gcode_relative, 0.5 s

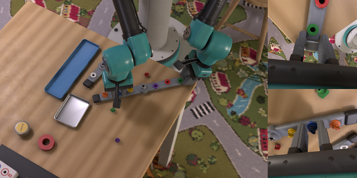R 764 -75 37, 0 0 -100, 31 -95 0, 22. L 667 159 22, 15 -37 -92, -93 -37 0, 27. Camera 1473 47 1301, -50 -5 -87, -13 99 2

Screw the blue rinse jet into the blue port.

T1 G91 G1 X-0.4 Y0.1 Z1.0 A0.0 B0.0 C0.0 S0.0
T2 G91 G1 X0.0 Y0.0 Z0.0 A0.0 B0.0 C0.0 S0.0
